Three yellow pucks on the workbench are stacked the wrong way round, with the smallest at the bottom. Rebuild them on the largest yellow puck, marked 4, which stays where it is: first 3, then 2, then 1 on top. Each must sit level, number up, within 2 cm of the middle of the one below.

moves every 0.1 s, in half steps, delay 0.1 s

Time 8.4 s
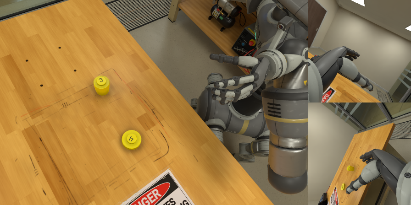C561 R541637465476506403412541524081t513490603i518589604m503590605r489590602l476588586e630677524 L541582316402516511515529595081t513510603i518411604m503411605r489410602l476412586e606636278

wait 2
Li501500500r500509501l500502501
Lm501500500r500536496l502520506
Li502500500m502500500r502554473l505545497
Lr502545457l506552473
Lr502521461l504534460
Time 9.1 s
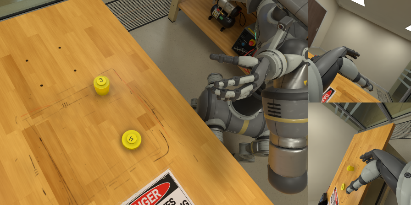C561 R541637465476506403412541524081t513490603i518589604m503590605r489590602l476588586e630677524 L541582316402516511515529595081t513510603i519411604m504411605r489446597l478434591e606636278

hold
Ll500500487
Lr500500498l500499497
Lr500500498l500499498
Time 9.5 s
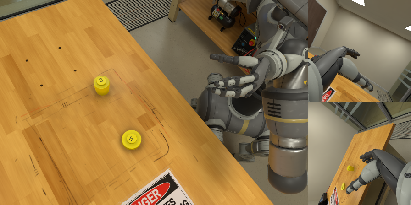C561 R541637465476506403412541525081t513490603i518589604m503590605r489590602l476588586e630677525 L541582316402516511515529595081t513511603i520411604m505411605r491467558l482468552e606636278

L495504498502500499500l500500498
L487510498503500496500
L477518497504502495500r500500499
L468524495506502494500e489516504
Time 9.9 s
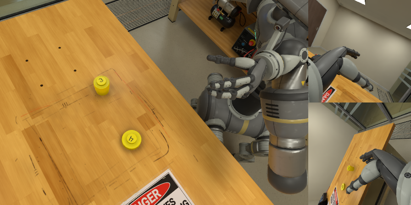C561 R541637465476506403412541524081t513490603i518589604m503590605r489590602l476588586e630677524 L539584316402517511516527595081t513511603i520411604m505411605r491467556l482468550e606636278

L460532495507504492500e485522506
L454538496509504491500e485524506
L447546500509504488500e482526505
L442554503509504488500e480526509
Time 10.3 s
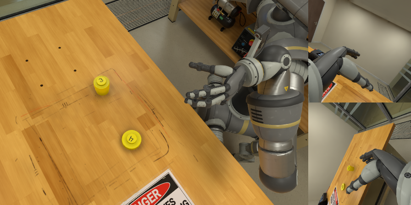C561 R541637465476506403412540525081t513490603i518589604m503590605r489590602l476588586e629677525 L530591315404523515520520596081t513511603i520411604m505411605r491467556l482468550e603640279

L435564506511506487500e479528512
L432572513510508485500e476530514
L431578520509508483500e472530516
L429584528509508483500e469530518
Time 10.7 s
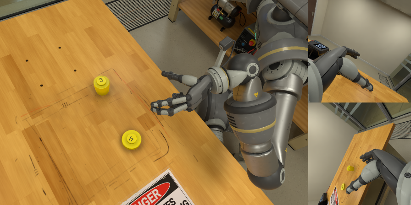C561 R541637465476506403412541525081t513490603i518589604m503590605r489590602l476588586e629677525 L516607317408532522526510596081t513511603i520411604m505411605r491467556l482468550e598646281

L431588536507510484500e467528523
L433592544505510484500e467528523
L438594553503510485500e467524523
L444596559500512484500e467522523
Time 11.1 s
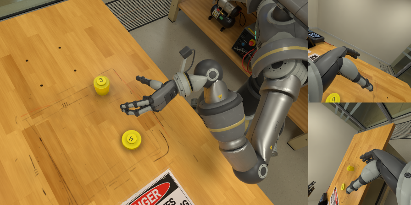C561 R541637465476506403412540525081t513490603i518589604m503590605r489590602l476588586e630677525 L501627326414542530534502594081t513511603i520411604m505411605r491467556l482468550e591653286

L450596562500514484500e468520525
L457592563498514485500e468518525
L465586565498512488500e468516525
L470582565496512489500e471512525
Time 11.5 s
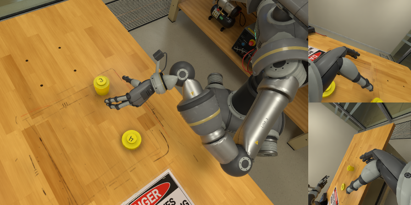C561 R541637465476506403412541525081t513490603i518589604m503590605r489590602l476588586e629677525 L490648341423552538543498590081t513511603i520411604m505411605r491467556l482468550e583657291

L477578561494512490500e474510524
L483570555492512490500e475508521
L487562551493512492500e478506519
L490552544496510493500e482504517
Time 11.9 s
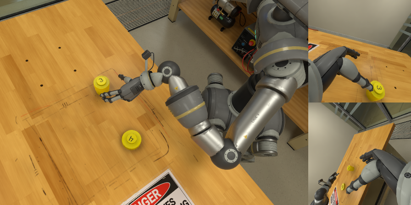C561 R541637465476506403412541525081t513490603i518589604m503590605r489590602l476588586e630677524 L486665354431559541551499586081t513511603i520411604m505411605r491467556l482468550e577660297

L494542535495508496500e484502513
L497534527495506496500e488502511
L497524520496506497500e490502508
L500514512e496500505
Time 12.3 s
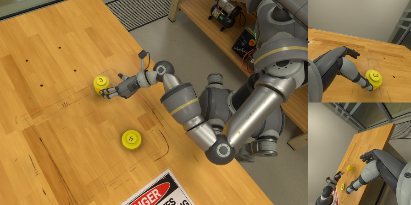C561 R541637465476506403412541525081t513490603i518589604m503590605r489590602l476588586e630677524 L484674362436563543556500583081t513511603i520411604m505411605r491467556l482468550e574661300

hold
hold
L500502500499500498500
hold
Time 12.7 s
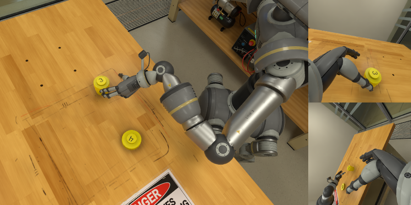C561 R541637465476506403412540524081t513490603i518589604m503590605r489590602l476588586e630677524 L485675362436563544557500582081t513511603i520411604m505411605r491467556l482468550e573661301

L498500501t500499500i500504501m500501500
L490516510t500496501m500504500
L475536521t500491503i500506502m500505501r500499499
L465550528t500497501i500501500m500503500r500499500
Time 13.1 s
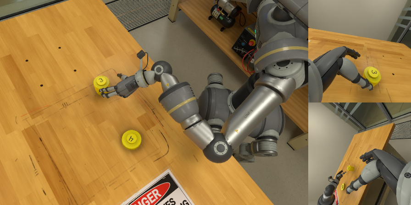C561 R541637465476506403412540525081t513490603i518589604m503590605r489590602l476588586e630677524 L483678364437564543557500582081t513508604i520415605m505413605r491467556l482468550e572662302

L462552530
L469542526
L477532520
L488518511
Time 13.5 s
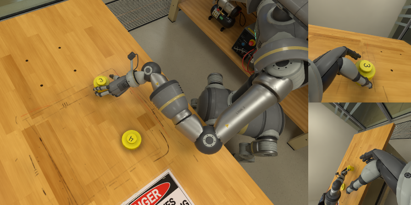C561 R541637465476506403412541524081t513490603i518589604m503590605r489590602l476588586e630677524 L475688370437564543557500582077t513506605i520419607m505415605r491466556l482468550e568668310

hold
L500500500
hold
Lt500499500i500495499m500501500
Lt500496500i500498499m500504500
Lt500493500i500502499m500508500
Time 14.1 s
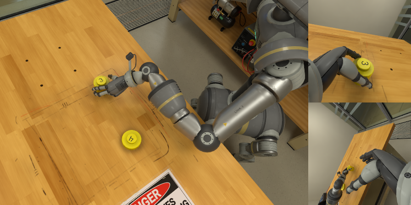C561 R541637465476506403412541525081t513490603i518589604m503590605r489590602l476588586e630677524 L474689371437564543557500582076t513505605i519417606m505415605r491466556l482468550e567669312

Lt500490500i500507499m500510500
Lt500490500m500511500
Lt500497500m500505500
Lt500502500i501503499m500499500
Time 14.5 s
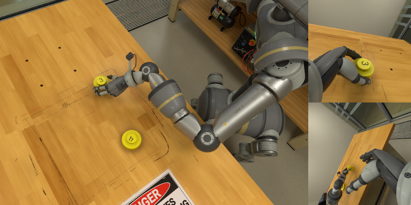C561 R541637465476506403412541525081t513490603i518589604m503590605r489590602l476588586e630677524 L474689371437564543557500582059t513496605i519425606m505425605r491466556l482468550e567669312

Lm500499500
Li500505500
Lt500493500i500501500m500504500r500500499
Lt501484500i499504500m500507499r500500497l501499498
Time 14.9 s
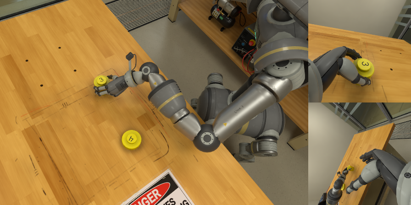C561 R541637465476506403412541524081t513490603i518589604m503590605r489590602l476588586e630677524 L474689371437564543557500582061t513499605i520427605m505425605r491466556l482468550e567669312

Lt501477499i499507500m500510499
L500498500t501480499i499509500
L500484500t501480498i499511499m500511498r500500498l501500498e495486496
L501464497r500500498
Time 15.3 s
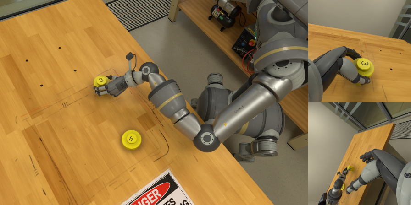C561 R541637465476506403412541524081t513490603i518589604m503590605r489590602l476588586e630677524 L474689371437564543557500582056t513495605i520426605m505426605r492466553l482467548e567669312

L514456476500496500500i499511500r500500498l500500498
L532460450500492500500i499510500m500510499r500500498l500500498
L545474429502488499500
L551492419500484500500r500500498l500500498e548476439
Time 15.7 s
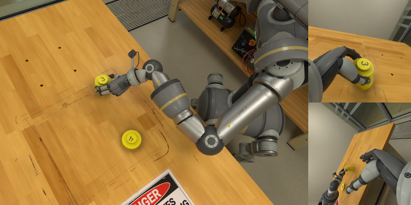C561 R541637465476506403412541524081t513490603i518589604m503590605r489590602l476588586e630677524 L478681366435564541554500584056t513495605i520427605m505427605r492466551l482467546e569665307

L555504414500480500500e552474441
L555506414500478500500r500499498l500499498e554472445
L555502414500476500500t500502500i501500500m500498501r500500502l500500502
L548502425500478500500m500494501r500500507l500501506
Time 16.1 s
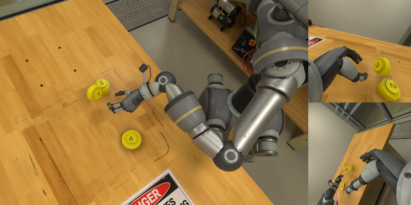C561 R541637465476506403412541524081t513490603i518589604m503590605r489590602l476588586e629677525 L489680347430564532541500591032t514480604i519435605m505435604r492466549l482467544e581659294

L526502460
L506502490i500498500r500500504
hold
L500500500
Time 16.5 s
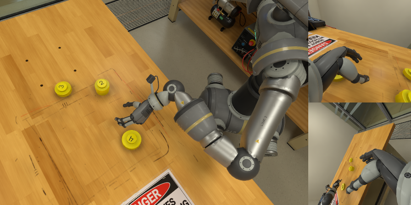C561 R541637465476506403412541524081t513490603i518589604m503590605r489590602l476588586e629677525 L496681336427564525532500595049t513491605i520429605m505430605r492466555l482468550e587655288

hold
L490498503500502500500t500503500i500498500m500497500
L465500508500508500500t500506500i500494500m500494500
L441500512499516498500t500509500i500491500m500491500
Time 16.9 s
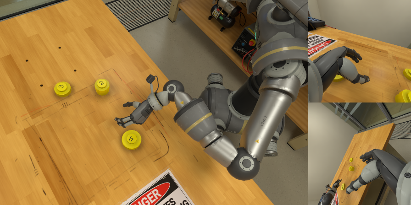C561 R541637465476506403412540524081t513490603i518589604m503590605r489590602l476588586e629677525 L495680337427564525533500594051t513492605i520429605m505429605r492466555l482468550e587655289

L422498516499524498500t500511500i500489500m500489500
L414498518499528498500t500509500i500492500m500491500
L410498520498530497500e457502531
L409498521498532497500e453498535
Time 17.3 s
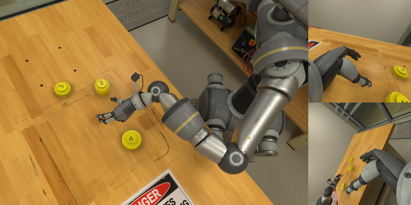C561 R541637465476506403412541525081t513490603i518589604m503590605r489590602l476588586e629677525 L479680340433565537548500588075t513504605i520417605m505417605r492466555l482468550e580658294

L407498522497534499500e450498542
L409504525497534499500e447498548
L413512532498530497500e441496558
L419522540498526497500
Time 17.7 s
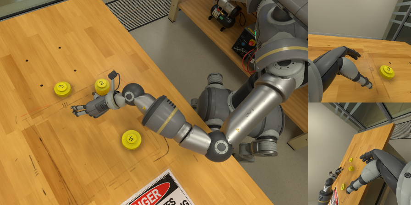C561 R541637465476506403412541525081t513490603i518589604m503590605r489590602l476588586e629677525 L457681347447567552570500571078t513506605i520416605m505415605r492466555l482468550e565658307

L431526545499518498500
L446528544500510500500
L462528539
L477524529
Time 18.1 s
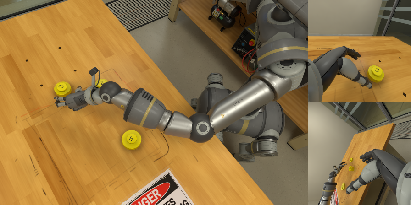C561 R541637465476506403412541525081t513490603i518589604m503590605r489590602l476588586e629677525 L444686356455568558578499562078t513506605i520416605m505415605r492466555l482468550e557658318

L489512513
hold
L500498500
hold
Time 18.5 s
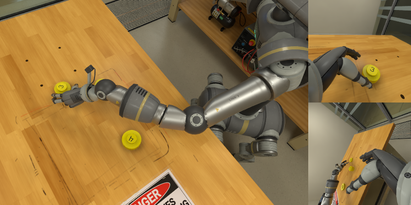C561 R541637465476506403412540525081t513490603i518589604m503590605r489590602l476588586e629677525 L441689359455568558578500562078t513506605i520416605m505415605r492466555l482468550e555659324

L496506505
L488522516500502500500
L481534524
L479540528
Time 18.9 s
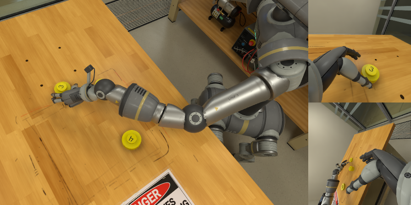C561 R541637465476506403412540525081t513490603i518589604m503590605r489590602l476588586e630677525 L440691361455568558579500562078t513506605i520416605m505415605r492466555l482468550e554660326

L481536527
L485528522
L490520515
hold
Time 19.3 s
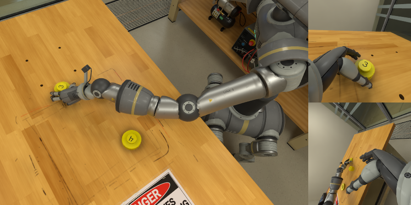C561 R541637465476506403412541524081t513490603i518589604m503590605r489590602l476588586e629677525 L436699367455568558579500561078t513506605i520416605m505415605r492466555l482468550e550661336

L498504501
hold
hold
hold
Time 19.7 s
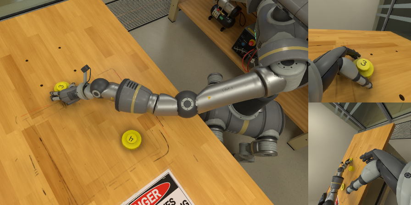C561 R541637465476506403412540525081t513490603i518589604m503590605r489590602l476588586e629677525 L435700367455568558579500561078t513506605i520416605m505415605r492466555l482468550e550661339

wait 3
Lt500498500i500502500m500503500
L500502500t500495500i500506500m500506500
Lt500492500i500509500m500510500
Lt500490500i500510500m499512500
Lt500499500i500499500m499501500
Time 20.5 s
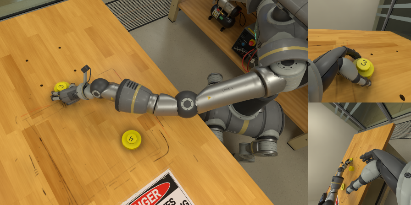C561 R541637465476506403412541524081t513490603i518589604m503590605r489590602l476588586e629677525 L435700367455568558579500562065t513499605i520423606m506421605r492466555l482468550e550661339

Lt500494500i500503500m499503500r500500499
Lt501486500i499507500m499505500r500500497l501500498
Lt501479499i499511500m499510499
Lt501482499
Lt501482498i499511500m499511499r500500498l501500498
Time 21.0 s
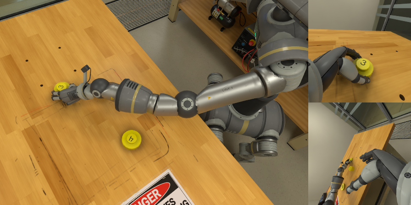C561 R541637465476506403412541524081t513490603i518589604m503590605r489590602l476588586e629677525 L435700367455568558579500561056t513494605i520425606m506425605r492466553l483468548e550661339

Lr500500498
Lr500500498l500500498
Lr500500498l500500498
hold
Lr500500498l500499498
L500494500
L500476500
L508454493500498500500m500509499r500499499l500499499
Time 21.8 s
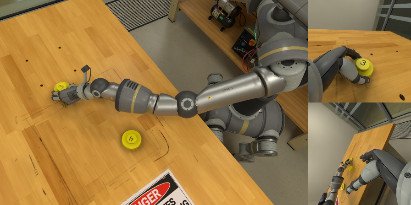C561 R541637465476506403412541524081t513490603i518589604m503590605r489590602l476588586e629677525 L435700367455568558579500561056t513494605i519426606m505426605r492466549l482467544e550661338

L528440480500496500500e518486433
L551446465500492500500
L572470453500484500500
L584490446500478500500t500481499r499499499l500499499
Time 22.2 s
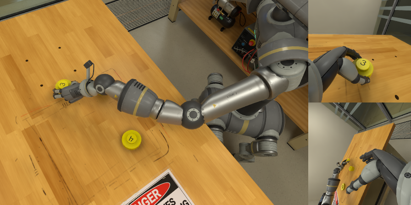C561 R541637465476506403412540524081t513490603i518589604m503590605r489590602l476588586e629677525 L441689363453568556577500564056t513495605i519426606m505426605r492465548l482466543e554659325

L588494444500474500500
L588496444502472499500e559502428
L588498444502470499500e556494437
L588498444500468500500e555492442
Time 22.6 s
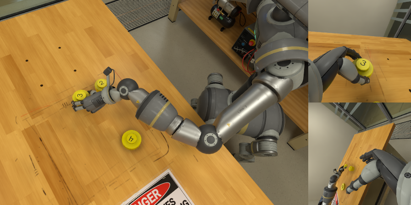C561 R541637465476506403412540524081t513490603i518589604m503590605r489590602l476588586e629677525 L460687351443568546563500578056t512495605i519426606m505426605r491465547l482465543e567662307

L586498445500468500500
L585498443500470500500
L587496442500470500500
L587496442499472498500
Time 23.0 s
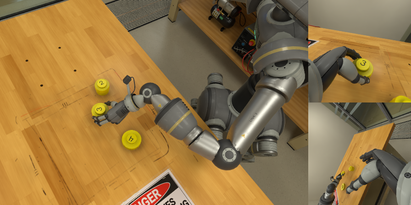C561 R541638465476505403412541524081t513490603i518589604m503590605r489590602l476588586e629677525 L479686338433568531542500591056t512495605i519426606m505426605r491465547l482465542e579660295

L585498443499474498500e550462458
L582500445500476500500e551456460
L573504450500482500500e550456466
L558514461501490497500
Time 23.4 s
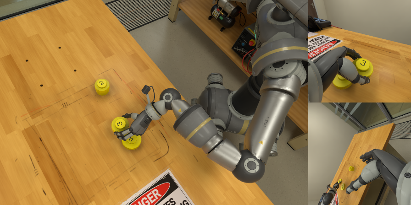C561 R541637465476506403412540524081t513490603i518589604m503590605r489590602l476588586e629677525 L498685325428568517524500597056t512495605i519426606m505426605r491465547l482465542e591652285

L538524474
L520526487
L508514493
hold
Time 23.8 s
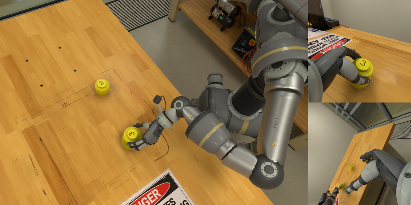C561 R541637465476506403412541524081t513490603i518589604m503590605r489590602l476588586e630677524 L507689318428568514519500598056t512495605i519426606m505426605r491465547l482465542e598646281

L500500500
Lt502481498r500499500
L498504501
L496510500
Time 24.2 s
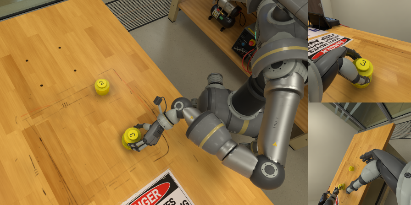C561 R541637465476506403412540524081t513490603i518589604m503590605r489590602l476588586e630677524 L507690318428568514519500598056t512495605i519426606m505426605r491464547l482465542e598646281

L496516500
L497518499
L500516500
L502514499
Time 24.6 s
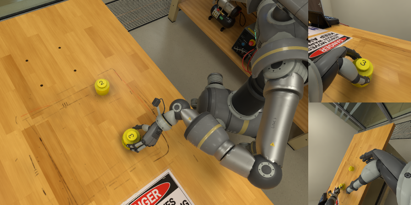C561 R541637465476506403412541524081t513490603i518589604m503590605r489590602l476588586e630677524 L507693318429568514519500598056t512495605i519426606m505426605r491464547l482465542e598648282

L500512500
L500506500
hold
L500502500500500500500
hold
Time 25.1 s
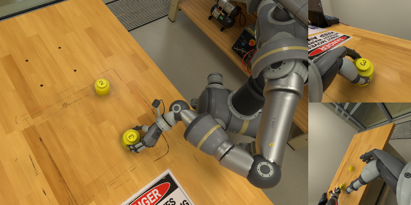C561 R541637465476506403412540525081t513490603i518589604m503590605r489590602l476588586e630677524 L507695318428568514519500598056t513495605i520426606m506426605r491464547l482465542e598649282

Lt501488500i500506500m499505500
Lt500498500i500501500m500501500
Lt500501500i500499500m500499500
hold
Lt499500500i500499500m500499500
Lt500501500i500499500m500498500
Lt500503500i500496500m500495500
Lt500504500m499494500
Lt500502500i500498500
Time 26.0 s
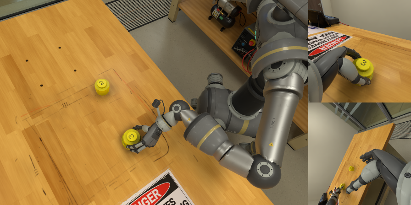C561 R541637465476506403412541524081t513490603i518589604m503590605r489590602l476588586e630677524 L507695318428568514519500598064t513499605i520422606m507423605r491464547l482465542e598649282

Lt500501500m499498500r500500501l500501501
L500500500m500501500r500502505l500502504
Lr500501503l500501503
Lr500502505l500500504
Li500499500r500501504l501501503
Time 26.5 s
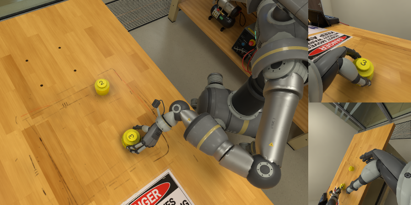C561 R541637465476506403412540524081t513490603i518589604m503590605r489590602l476588586e630677524 L507695318428568514519500598067t513501605i520421606m506420605r491465551l482467545e598649282

Lr500501504l501501503
Lr500500502l501501502
Lr500500501
L500498500r500500501l500500501
hold
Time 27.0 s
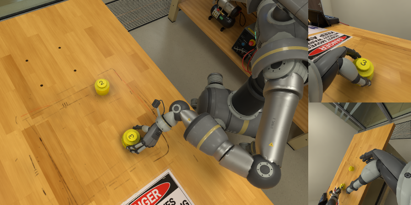C561 R541637465476506403412540524081t513490603i518589604m503590605r489590602l476588586e630677524 L507695318428568514519500598068t513501605i520420606m506420605r492466555l482467549e598649282

hold
hold
L508478498t500503500i500497500m499497501
L516454500
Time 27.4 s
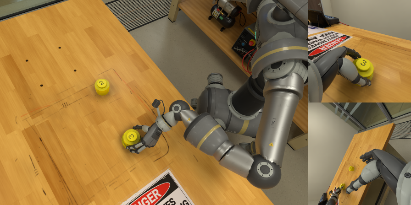C561 R541637465476506403412541524081t513490603i518589604m503590605r489590602l476588586e630677524 L507695318429568514519500598068t513501605i520420606m506420605r492466556l482467550e598649282

L512438514500504500500
L501436534501510502500t500501500m500499500
L476458559501516502500
L454484578501522502500
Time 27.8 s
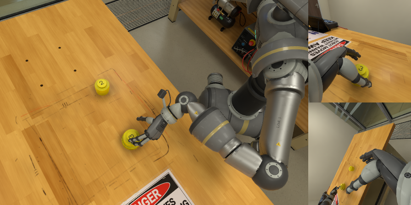C561 R541637465476506403412540525081t513490603i518589604m503590605r489590602l476588586e630677524 L507681326429568520526500596074t512504605i520417606m505417606r492466556l482467550e597646282

L445496586499524503500e443552537
L445496586499526503500
L446498587501526502500
L447504586502524503500
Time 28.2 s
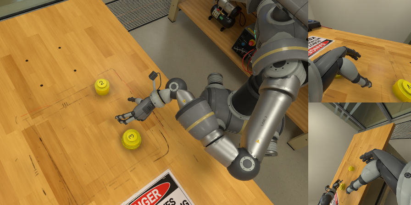C561 R541637465476506403412541525081t513490603i518589604m503590605r489590602l476588586e629677525 L496680343432567531542500591074t512504605i520417606m505417606r492466556l482467550e587655288

L447508582502522503500
L452512575501518502500e455526546
L462512560501512502500
L472510545501506502500
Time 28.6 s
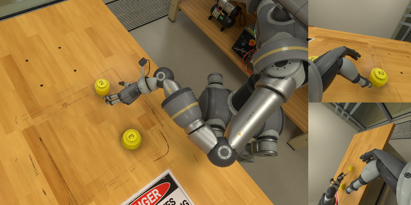C561 R541637465476506403412541525081t513490603i518589604m503590605r489590602l476588586e629677525 L486682361437566542555500583074t512504605i520417606m505417606r492466556l482467550e576663299

L484508525
L496504509500502500500
hold
hold
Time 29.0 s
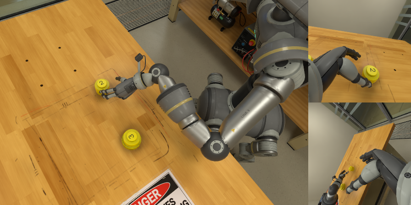C561 R541637465476506403412540525081t513490603i518589604m503590605r489590602l476588586e629677525 L483683365438565543557500582074t512504605i520417606m505417606r492466556l482467550e572666304

L489516509
L475532516
L470540521
L472538520
